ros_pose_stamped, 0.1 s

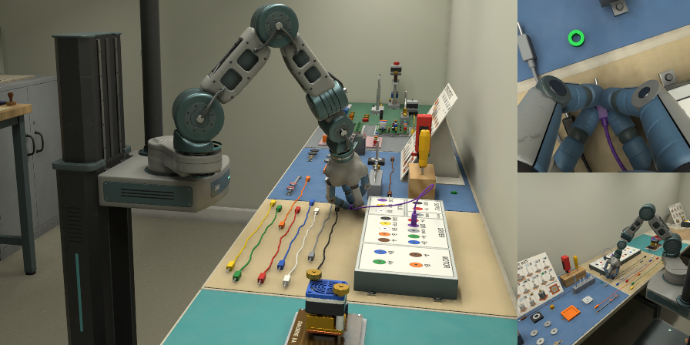R 503 145 22, 16 46 -87, 47 -81 -34, 11, tips 0 -12 157, 7 0 156, 0 17 155, -19 0 155. Base. Camera 617 -1551 525, -21 95 -24, 98 22 1
pose: {position: {x: 0.5033, y: 0.1446, z: 0.0222}, orientation: {x: -0.942, y: -0.222, z: -0.133, w: 0.212}}
gripper: {position: 0.0106}
thumb: {thumb_x: 0.0000, thumb_y: -0.0121, thumb_z: 0.1569}
index: {index_x: 0.0068, index_y: 0.0000, index_z: 0.1560}
middle: {middle_x: 0.0000, middle_y: 0.0175, middle_z: 0.1547}
ring: {ring_x: -0.0186, ring_y: 0.0000, ring_z: 0.1552}
base: {forward: 0.0000, left: 0.0000, turn_left: 0.000}

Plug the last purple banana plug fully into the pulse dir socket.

pose: {position: {x: 0.5035, y: 0.1440, z: 0.0276}, orientation: {x: -0.943, y: -0.222, z: -0.132, w: 0.211}}
gripper: {position: 0.0000}
thumb: {thumb_x: 0.0000, thumb_y: 0.0068, thumb_z: 0.1456}
index: {index_x: -0.0182, index_y: 0.0000, index_z: 0.1380}
middle: {middle_x: 0.0000, middle_y: -0.0042, middle_z: 0.1418}
ring: {ring_x: 0.0056, ring_y: 0.0000, ring_z: 0.1410}
